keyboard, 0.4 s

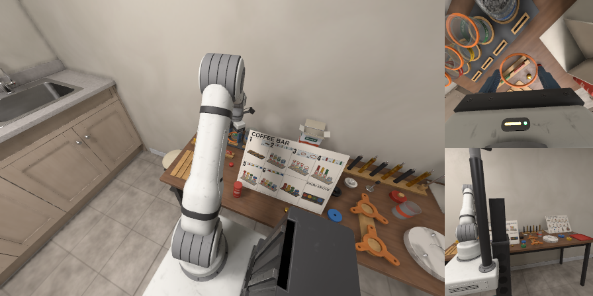R 70 606 660, 0 100 0, 45 1 -89, 80. Base. Head -66 47. Camera 757, 0 73 68, 100 0 0

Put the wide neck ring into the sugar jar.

> d76 r12 w40 e4 x10
